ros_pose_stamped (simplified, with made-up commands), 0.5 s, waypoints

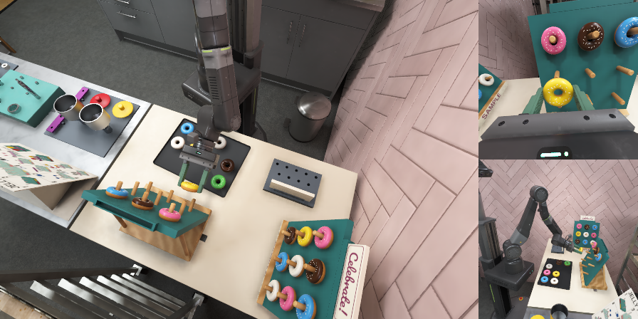R 515 289 192, 88 28 -38, 30 -95 -2, 56. Base. Camera 597 552 888, -32 -26 -91, -60 80 -1
pose: {position: {x: 0.5147, y: 0.2889, z: 0.1923}, orientation: {x: -0.823, y: -0.120, z: -0.549, w: 0.091}}
gripper: {position: 0.0561}
base: {forward: 0.0000, left: 0.0000, turn_left: 0.000}

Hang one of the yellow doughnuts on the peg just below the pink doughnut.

pose: {position: {x: 0.5363, y: 0.3000, z: 0.1955}, orientation: {x: -0.810, y: -0.111, z: -0.570, w: 0.077}}
gripper: {position: 0.0524}
